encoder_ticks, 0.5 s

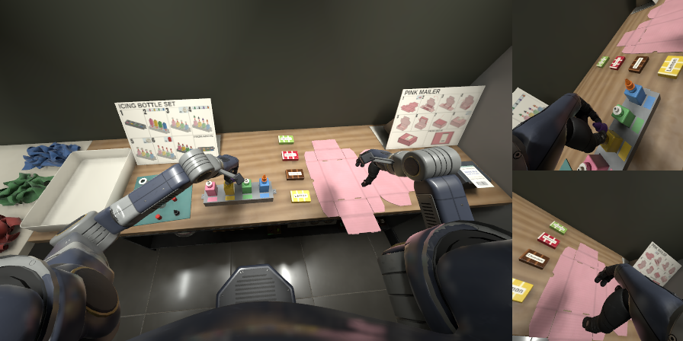R joints 97 49 -77 116 43 -81 19, 410 -402 217, 0 0 -100, 97 -26 0, 68, tips 15 5 125, 24 88 125, 6 89 125, -10 41 66, -21 39 60. L joints 43 51 -88 108 33 -71 34, 464 58 158, -1 0 -100, -89 46 1, 4, tips 15 -34 124, 15 -61 125, 7 -45 62, -10 -43 56, -22 -42 51. Torso joints 720. Base. Camera 105 -6 711, 57 -4 -82, -7 -100 0
3153,2611,1170,3371,2534,1127,2266,68,15,5,125,24,88,125,6,89,125,-10,41,66,-21,39,60,2536,2626,1043,3271,2419,1239,2429,4,15,-34,124,15,-61,125,7,-45,62,-10,-43,56,-22,-42,51,720,0,0,2048

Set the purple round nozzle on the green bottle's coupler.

3155,2610,1169,3372,2535,1127,2265,68,15,6,124,24,89,125,6,89,125,-10,41,66,-21,39,60,2395,2620,1078,3196,2371,1239,2494,0,16,-44,121,17,-50,122,7,-45,62,-11,-43,55,-21,-41,52,721,0,0,2048
